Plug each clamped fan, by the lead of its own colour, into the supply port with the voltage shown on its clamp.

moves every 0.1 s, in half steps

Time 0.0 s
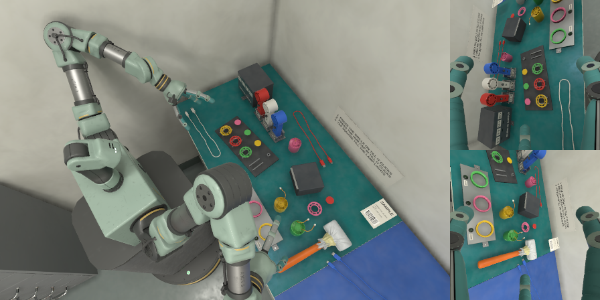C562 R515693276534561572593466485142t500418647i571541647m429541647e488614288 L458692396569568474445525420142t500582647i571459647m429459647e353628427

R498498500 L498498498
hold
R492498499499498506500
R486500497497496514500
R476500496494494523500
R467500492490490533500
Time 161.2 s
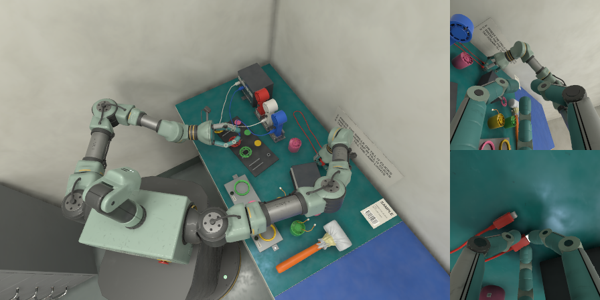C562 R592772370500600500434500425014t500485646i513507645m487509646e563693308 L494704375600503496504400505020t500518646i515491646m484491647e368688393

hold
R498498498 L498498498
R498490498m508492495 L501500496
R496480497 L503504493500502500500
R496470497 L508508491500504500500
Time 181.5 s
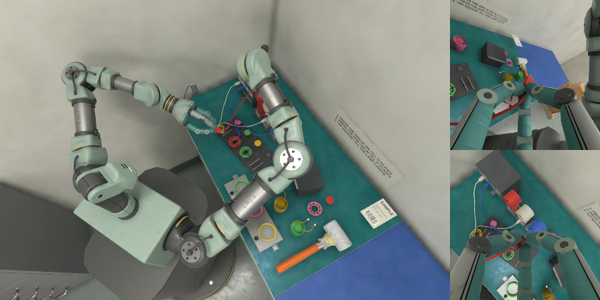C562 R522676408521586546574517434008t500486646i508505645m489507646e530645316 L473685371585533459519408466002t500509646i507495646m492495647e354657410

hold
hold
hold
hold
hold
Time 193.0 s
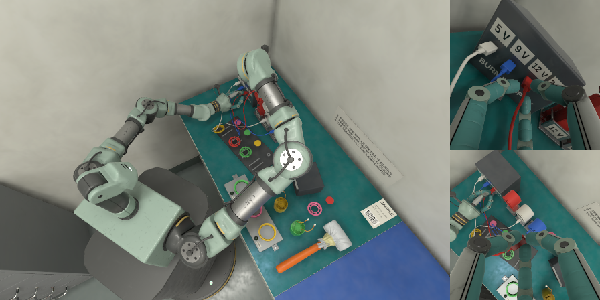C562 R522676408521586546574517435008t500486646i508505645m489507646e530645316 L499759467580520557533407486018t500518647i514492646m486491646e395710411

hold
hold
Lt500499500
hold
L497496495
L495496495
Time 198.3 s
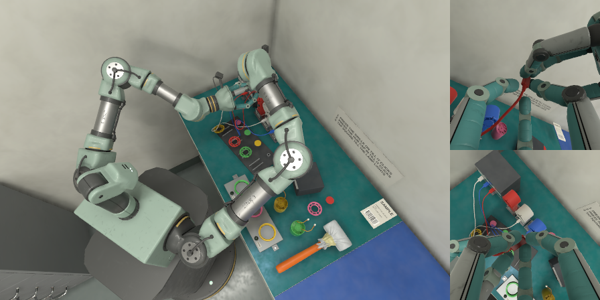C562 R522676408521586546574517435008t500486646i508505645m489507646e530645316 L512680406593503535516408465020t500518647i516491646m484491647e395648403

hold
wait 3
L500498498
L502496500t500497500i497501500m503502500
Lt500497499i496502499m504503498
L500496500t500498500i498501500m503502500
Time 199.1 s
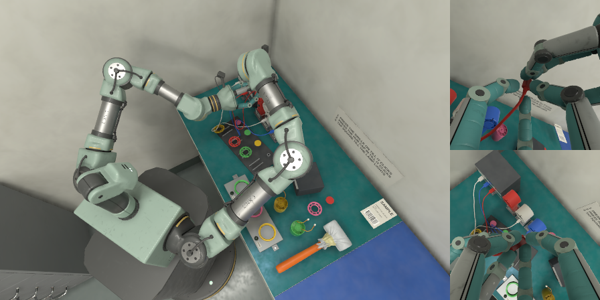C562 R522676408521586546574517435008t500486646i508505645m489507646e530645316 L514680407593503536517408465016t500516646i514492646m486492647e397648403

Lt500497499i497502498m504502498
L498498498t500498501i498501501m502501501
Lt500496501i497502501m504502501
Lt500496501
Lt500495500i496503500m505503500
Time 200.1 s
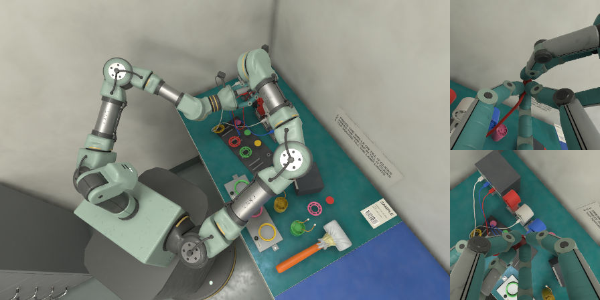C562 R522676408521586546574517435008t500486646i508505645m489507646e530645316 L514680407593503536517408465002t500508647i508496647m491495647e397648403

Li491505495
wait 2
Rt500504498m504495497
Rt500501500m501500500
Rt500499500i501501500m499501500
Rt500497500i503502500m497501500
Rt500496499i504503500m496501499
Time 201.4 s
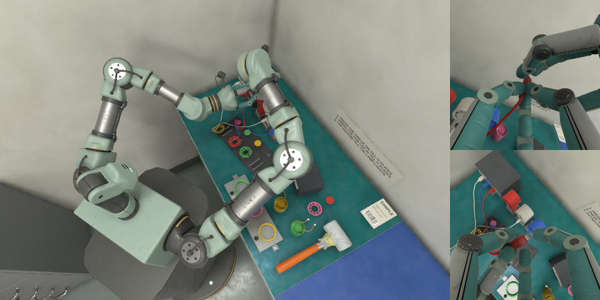C562 R522676408521586546574517435029t500477646i519511646m480512646e530645316 L514680407593503536517408465002t500508646i508496647m492495647e397648403

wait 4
R496498499
hold
hold
R496492497 L479508492e493502505
R497488495 L457518490e478504510
R495484493 L424512506496498499500e441504519
R496482491 L398494534490494498500e404502525
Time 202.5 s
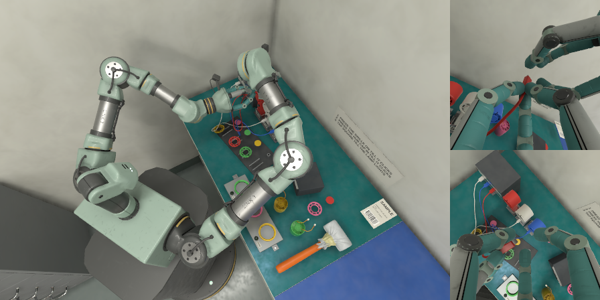C562 R522675408521586546574517435030t500477646i519511646m480512646e530645316 L507682407593504536517407466002t500508646i508496647m492495647e394648404

R496480491 L379476558486494497500e369500524
R496478489 L368470573484494499500e352500517
R496478489 L369474579482494499500e350502508
R496478487 L375488582482492499500e359508502
R498478487 L390516587482492499500e381532506
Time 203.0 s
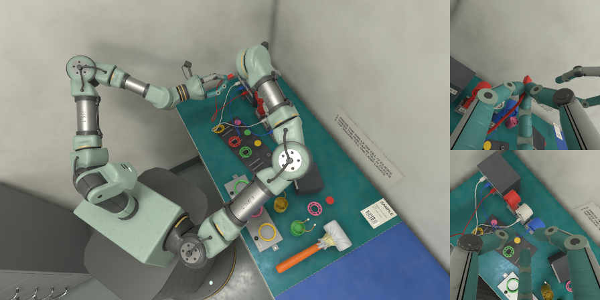C562 R521671406521586546574517435030t500477646i519511646m480512646e530643315 L481678422591507540517404478002t500508646i508496647m492495647e365647407

R500478488 L407546592482492501500e404556512
R500478490 L424576598480492500500e425582520
R500480490 L439596596480492500500e443596524
R500482492 L454612581480492498500e465602526
R500484490 L470620560480492498500
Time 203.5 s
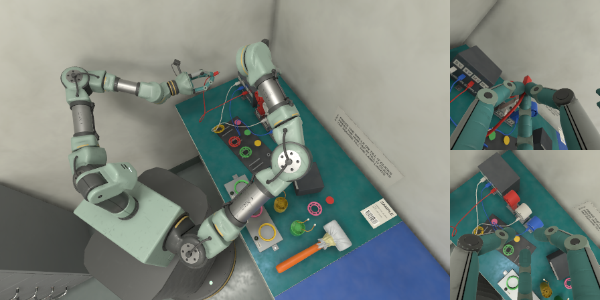C562 R521667404521586546574517435030t500477646i519511646m480512646e529641314 L467696441589512544517402493002t500508646i508496647m492495647e349662410

R500484490 L492632529482492499500
R500486490502500498500 L514642503482492499500
R500488492 L532646482484494499500
R499490494 L548640470486494499500e575594522
L567628458490496500500
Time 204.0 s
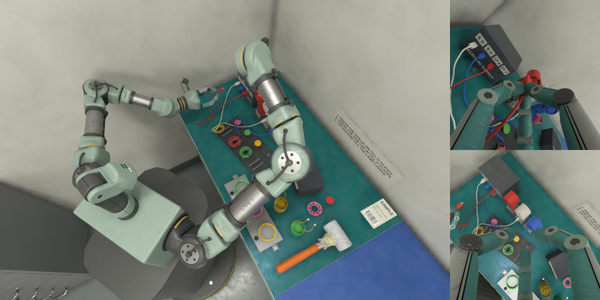C562 R521665403522585547574517435030t500477646i519511646m480512646e529639312 L470722442587517546517401505002t500508646i508496647m492495647e354683415

R499496496 L583616451
L588600445496498499500
L585584449
L571562457
L553546467e569536493
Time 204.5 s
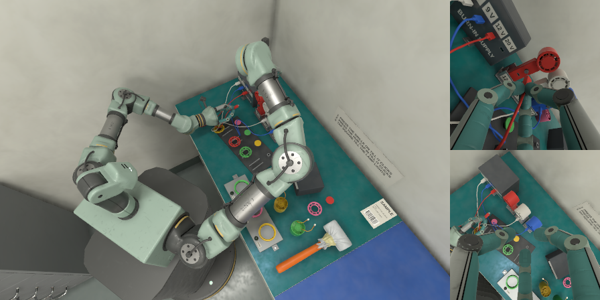C562 R521665403522585547574517435030t500477646i519511646m480512646e529639312 L487743433587518546516402508002t500508646i508496647m492495647e374699416

L530526479e544522494
hold
hold
hold
hold
L517514505500502502500
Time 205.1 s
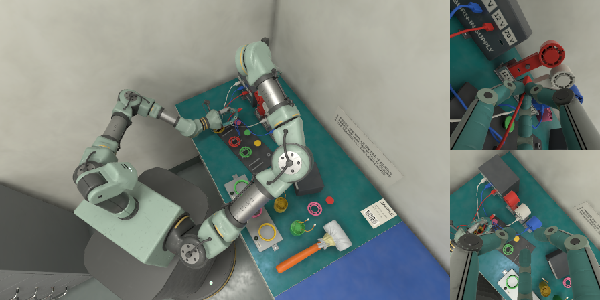C562 R521665403522585547574517435030t500477646i519511646m480512646e529639312 L491747430587518547516402508002t500508646i508496647m492495647e380701416

L537530511502502502500
L556548517502504502500
L563554520502504502500
L557548519
L548536517
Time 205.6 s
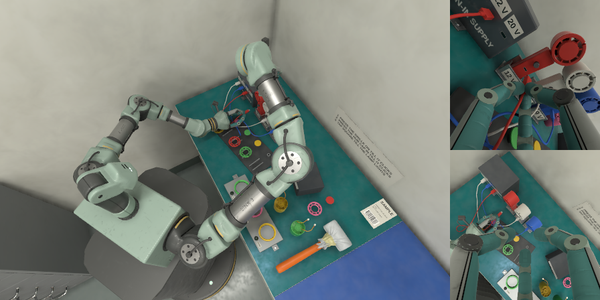C562 R521665403522585547574517435030t500477646i519511646m480512646e529639312 L500754434587519545518402507002t500508646i508496647m492495647e389708413

L536522513t500492496i490505494m512507493
L530512512t500493497i492505495m510506494e537512487
L519504508e528504491
L509500504e517500495
Le507502497
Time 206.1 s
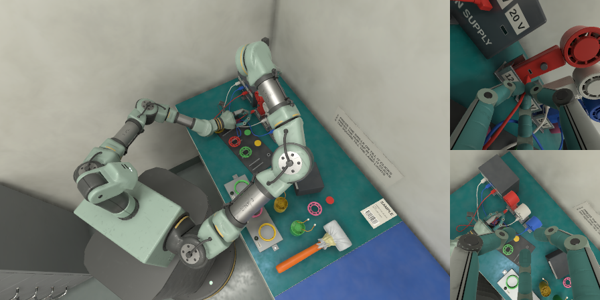C562 R521665403522585547574517435030t500477646i519511646m480512646e529639312 L507759437587519545518402507001t500508647i508496647m492495647e395711411

hold
hold
hold
L502496500
L508496501
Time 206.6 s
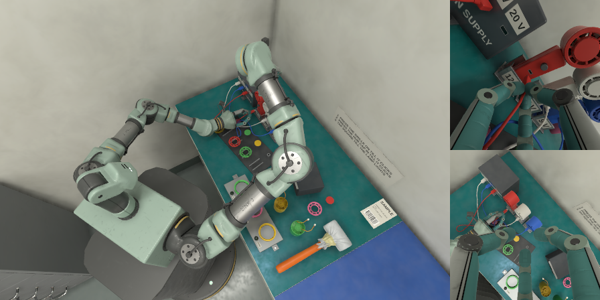C562 R521665403522585547574517435030t500477646i519511646m480512646e529639312 L507759437587519545518402507001t500508647i508496647m492495647e395711411

L512496502500500498500
L512496502
L510496502
L507496503
L507496503
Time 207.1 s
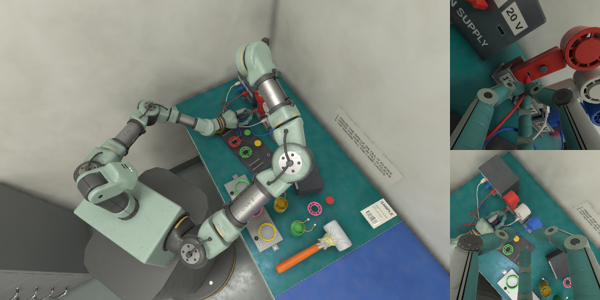C562 R521665403522585547574517435030t500477646i519511646m480512646e529639312 L510759438588519545517402507001t500508647i508496647m492495647e397712410

L507496503
L508496501
L507496503
L508496501
L508494501
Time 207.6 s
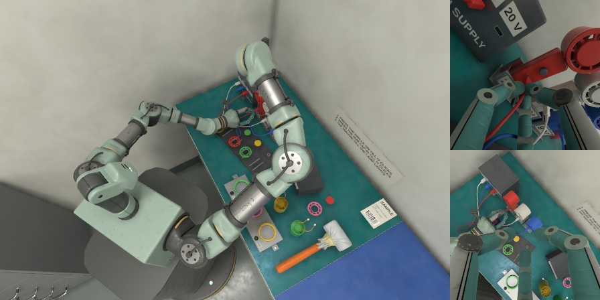C562 R521665403522585547574517435030t500477646i519511646m480512646e529639312 L511759439588519545517402507001t500508647i508496647m492495647e398712409

L510492502
L511490504t500492496i490505494m512507493
L513490505t500491496i489506494m513507493
L515488505t500491495i488507493m513508492
L519486506
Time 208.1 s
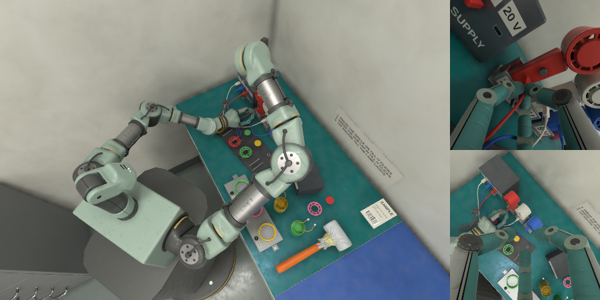C562 R521665403522585547574517435030t500477646i519511646m480512646e529639312 L512759439587519545518402507001t500507647i508495646m492495647e399712409

L521486506
L523484508
L523484508
L523484506
hold
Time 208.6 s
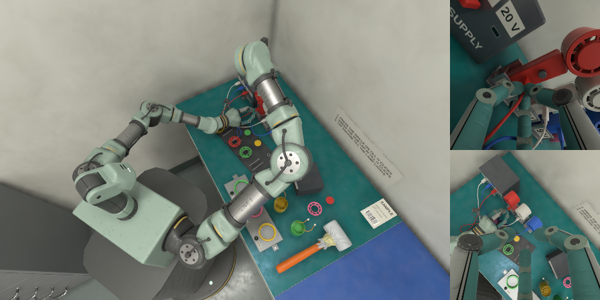C562 R520665403522585547574517435030t500477646i519511646m480512646e529639313 L513758439587520545518402508001t500506646i509495647m493494646e401712408

L500498498500500500500
L500498498502500498500
L500498498
hold
hold
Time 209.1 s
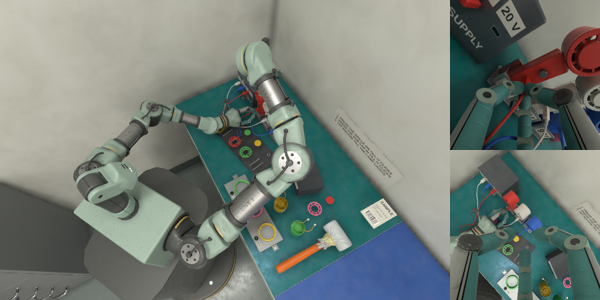C562 R521665403522586547574517435030t500477646i519511646m480512646e529639312 L513759439587520545518402507001t500507646i509495646m493495646e400712409

hold
L499494496500500498500
L495494495
hold
Lt500494497i491505495m509506495
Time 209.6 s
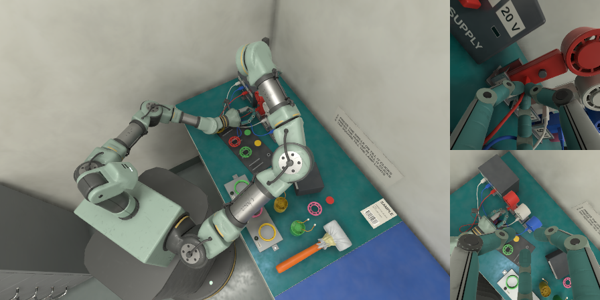C562 R521665403522585547574517435030t500477646i519511646m480512646e529639312 L513759439587519545518402507001t500507646i509495647m493495647e400713409

Lt500493497i490505495m510507495
Lt500492496i489506493m511507493
Li487507493m513508493
Lt500491495
L496496497
Lm512508492
hold
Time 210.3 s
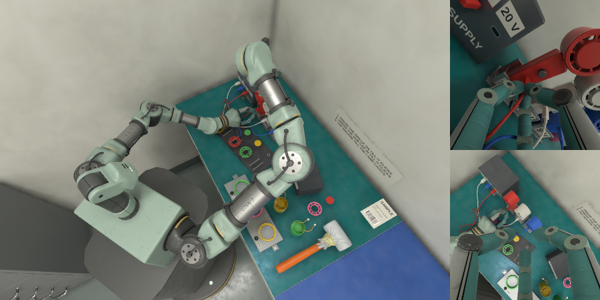C562 R521665403522585547574517435030t500477646i519511646m480512646e529639312 L513758439588519545517402507001t500507647i509496647m493496647e399713409

hold
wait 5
Lt500497497i493503495m507504495
Lt500505499i501498498m498499498
Lt500510500i506495499m492496499
L496496497t500511501i507495500m491495500
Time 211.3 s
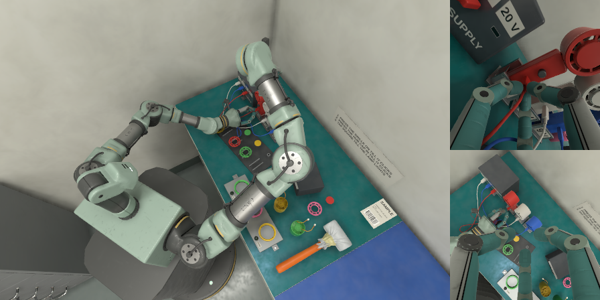C562 R521665403522585547574517435030t500477646i519511646m480512646e529639312 L513758439588519545517402507010t500514646i512493646m489494646e399713409

Lt500507501
Lm496498501
Li501500500m499500500
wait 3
L496496497
L494498497
hold
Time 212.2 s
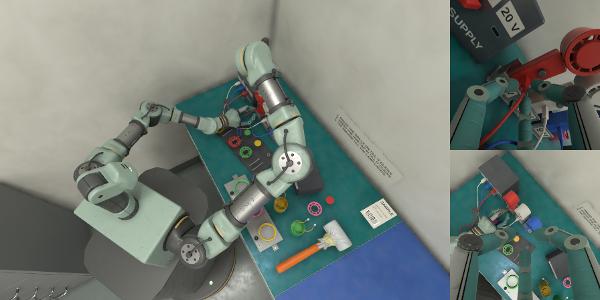C562 R521665403522585547574517435030t500477646i519511646m480512646e529639312 L512758439588519545517402507021t500518647i516491646m484491647e399713409

L494494497
L489480494
L483464491
L476450487
L470440486
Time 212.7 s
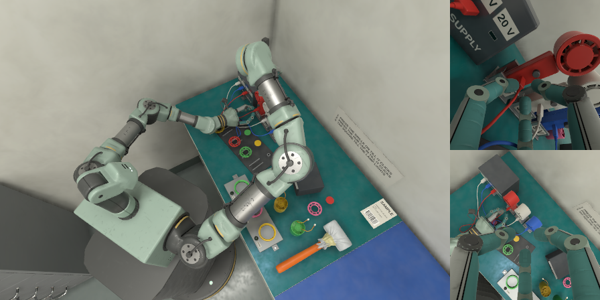C562 R521665403522585547574517435030t500477646i519511646m480512646e529639312 L510755438587519545517402507021t500518647i516491646m484491647e397709411

L459428482497500504500e463428524
L447414480497500506500e459406525
L437402478495500507500
L433400475495500507500
L441412477495500507500
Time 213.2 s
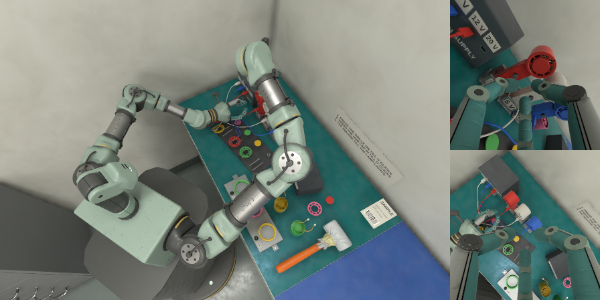C562 R521665403522585547574517435030t500477646i519511646m480512646e529639312 L500738434587523544520403510021t500518647i516491646m484491647e387691415

L455432481
L472460489
hold
hold
hold
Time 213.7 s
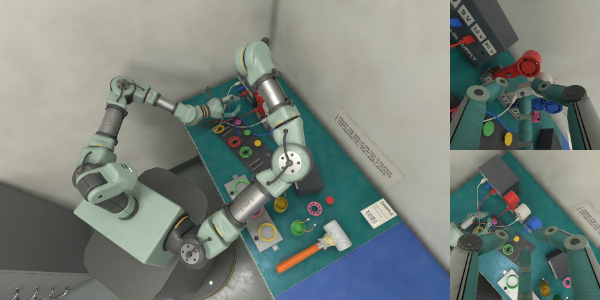C562 R521665403522585547574517435030t500477646i519511646m480512646e529639312 L494730432586525544523403511021t500518647i516491646m484491647e381682416

hold
L498496498500500500500
hold
B500500501
B500502510
B499505526
B498508544
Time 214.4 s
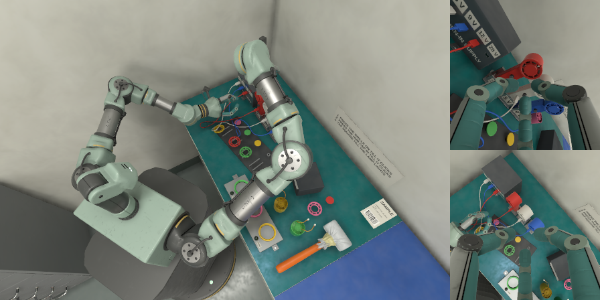C562 R518665406520585548576518437030t500477646i519511646m480512646e527639316 L490730434585526547523403512021t500518647i516491646m484491647e377682415

B497511558
B496513568
B496514572
B496513570
B497512562
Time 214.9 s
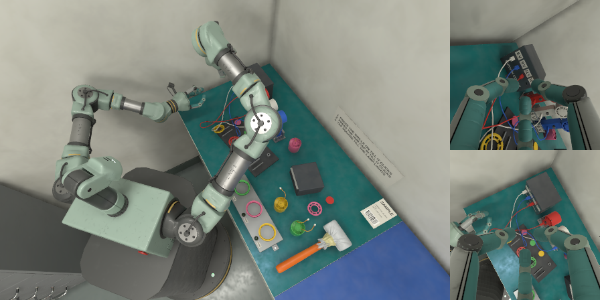C562 R484665427510585551587517454030t500477646i519511646m480512646e512639343 L451730449574525563519403516021t500518647i516491646m484491647e343682405

L505496497 B497509550
B498506534
B499503516
hold
hold
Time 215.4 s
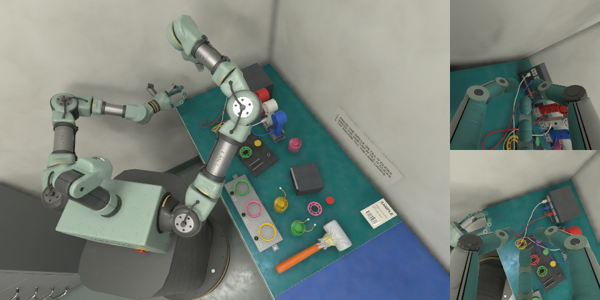C562 R462665436504585552592517465030t500477646i519511646m480512646e503639354 L427730453565525572517403519021t500518647i516491646m484491647e328682398

hold
hold
hold
R499518494495512503500t500496500i504502500m496502500 L498490489502502500500
R504540489488524508500t500488500i511506500m489506500 L501486484506506503500
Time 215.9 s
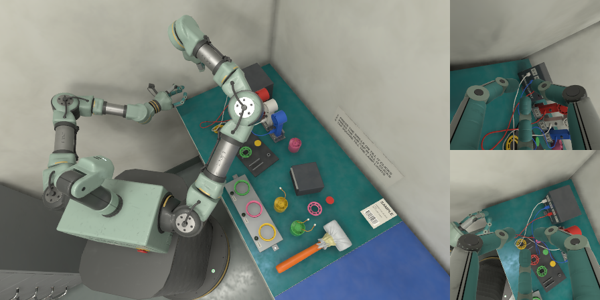C562 R463665436504586552592517464031t500476646i520512646m480512646e503639354 L428730453565525572517403519021t500518647i516491646m484491647e328682398

R511572484479540512500t500480500i518510500m482510500 L505478474507508503500
R512592480473550515500t500482500i517510500m483510500 L508476471509510504500
R514610478468558518500 L507472465511512504500
R515618476466564520500t500495500 L507468463513514507500
R517622475466568520500 L508464457513516507500
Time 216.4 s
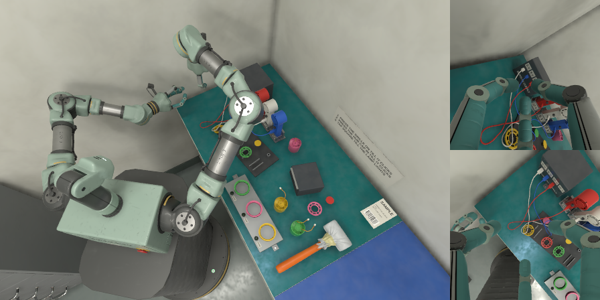C562 R466684432508594533572517433074t500455646i539522646m461523646e503646358 L429725448569523568521403511021t500518647i516491646m484491647e326679397

R517624473466568520500 L509462453515518507500
R517626473466566520500 L509462453515518507500
R517628475468564520500 L509462455515518507500
R514634478472554517500 L508466459513516507500
R509638483479540512500 L507470463511514506500e497474495
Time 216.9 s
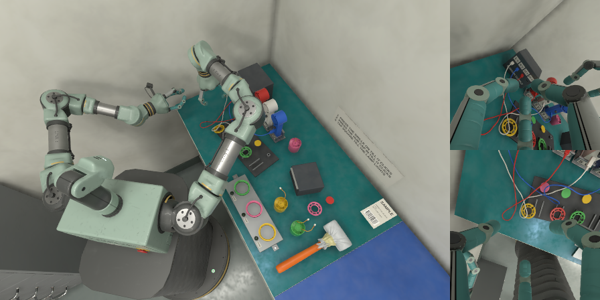C562 R469711427503600506532505405076t500454647i539523646m460523646e506660364 L431718439576520562527404498021t500518647i516491646m484491647e324674396

R506636489486524508500 L506474467509512506500
R501626492 L506476471509510504500
R501604494e508578510 L505480474507508503500
R499578496 L502484480506506503500
R498546498 L500488488
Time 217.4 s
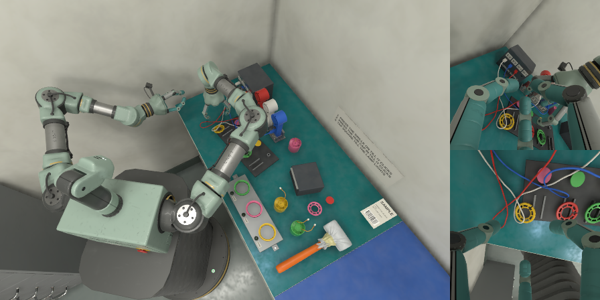C562 R470736425500600500521500402076t500454647i539523646m460523646e509677366 L432714433580519558530405490021t500518647i516491646m484491647e323670395

hold
hold
hold
hold
R497504495498506498500t500508500i493496500m507496500 L487492493
R495512495495512493500t500512500i490494500m510494500 L471488490
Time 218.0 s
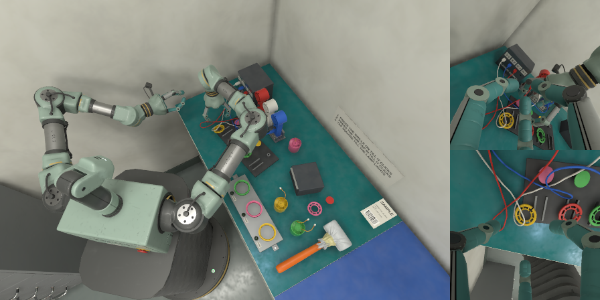C562 R470739425501600500521500402073t500455647i539522646m461523646e509679366 L432713432580519557530405490021t500518647i516491646m484491647e323669395

R489522492490520488500t500512500i490494500m510494500 L452480485
R485528493489524484500t500512500i490494500m510494500 L438478484
R481534490485530481500t500512500i490494500m510494500 L430474481
R481540490486534479500t500507500i493496500 L426474480
R482544488484538479500t500504499i495497499m505497499 L432474481
